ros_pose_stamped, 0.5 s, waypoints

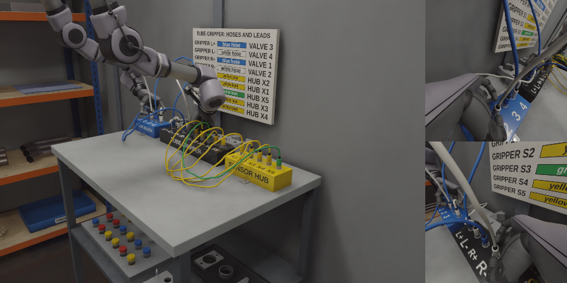R 441 -130 941, -35 46 -82, 87 48 -10, 15, tips 16 25 110, 23 67 110, 5 44 74, -11 40 66, -27 38 59. L 440 134 944, -43 -57 -70, -86 49 14, 16, tips 16 -25 109, 23 -68 109, 5 -44 74, -11 -40 65, -27 -37 59. Base. Camera -271 -1102 1309, 61 72 -32, 76 -64 1
right_pose: {position: {x: 0.4414, y: -0.1295, z: 0.9408}, orientation: {x: -0.500, y: -0.812, z: -0.110, w: 0.282}}
right_gripper: {position: 0.0154}
right_thumb: {thumb_x: 0.0159, thumb_y: 0.0251, thumb_z: 0.1096}
right_index: {index_x: 0.0227, index_y: 0.0673, index_z: 0.1096}
right_middle: {middle_x: 0.0050, middle_y: 0.0437, middle_z: 0.0737}
right_ring: {ring_x: -0.0113, ring_y: 0.0402, ring_z: 0.0656}
right_little: {little_x: -0.0271, little_y: 0.0380, little_z: 0.0588}
left_pose: {position: {x: 0.4395, y: 0.1335, z: 0.9444}, orientation: {x: 0.489, y: -0.782, z: 0.136, w: 0.362}}
left_gripper: {position: 0.0160}
left_thumb: {thumb_x: 0.0165, thumb_y: -0.0246, thumb_z: 0.1087}
left_index: {index_x: 0.0228, index_y: -0.0676, index_z: 0.1093}
left_middle: {middle_x: 0.0050, middle_y: -0.0436, middle_z: 0.0742}
left_ring: {ring_x: -0.0113, ring_y: -0.0401, ring_z: 0.0651}
left_little: {little_x: -0.0270, little_y: -0.0375, little_z: 0.0593}
base: {forward: 0.0000, left: 0.0000, turn_left: 0.000}

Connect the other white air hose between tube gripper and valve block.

right_pose: {position: {x: 0.4503, y: -0.1501, z: 0.9808}, orientation: {x: -0.500, y: -0.812, z: -0.110, w: 0.281}}
right_gripper: {position: 0.0138}
right_thumb: {thumb_x: 0.0161, thumb_y: 0.0253, thumb_z: 0.1089}
right_index: {index_x: 0.0234, index_y: 0.0671, index_z: 0.1099}
right_middle: {middle_x: 0.0050, middle_y: 0.0437, middle_z: 0.0740}
right_ring: {ring_x: -0.0116, ring_y: 0.0399, ring_z: 0.0659}
right_little: {little_x: -0.0274, little_y: 0.0378, little_z: 0.0592}
left_pose: {position: {x: 0.4524, y: 0.1488, z: 0.9844}, orientation: {x: 0.484, y: -0.780, z: 0.140, w: 0.371}}
left_gripper: {position: 0.0162}
left_thumb: {thumb_x: 0.0145, thumb_y: -0.0249, thumb_z: 0.1080}
left_index: {index_x: 0.0224, index_y: -0.0672, index_z: 0.1093}
left_middle: {middle_x: 0.0050, middle_y: -0.0437, middle_z: 0.0746}
left_ring: {ring_x: -0.0115, ring_y: -0.0400, ring_z: 0.0656}
left_little: {little_x: -0.0273, little_y: -0.0375, little_z: 0.0598}
base: {forward: 0.0000, left: -0.0002, turn_left: 0.000}
